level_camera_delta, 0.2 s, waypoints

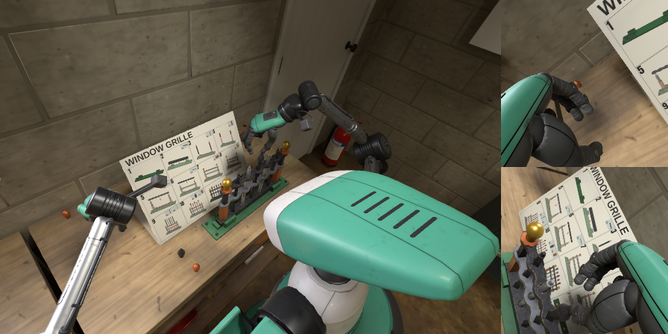R 103 539 604, -2 100 -1, -100 -2 -2, 22, tips 15 30 124, 24 67 126, 7 67 125, -10 40 66, -21 39 60. L -244 601 357, 1 100 2, 71 1 -70, 35, tips 15 -22 124, 24 -72 125, 6 -72 125, -10 -40 66, -22 -39 59. Base. Camera 815, 11 71 69, 99 -15 0

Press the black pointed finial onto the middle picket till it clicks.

R499517502499500499517t502484503i500500500m500500500r500499500l500499499 L500500503500500500500t500500500i500500500m499499500r500500499l500500500 B500500500
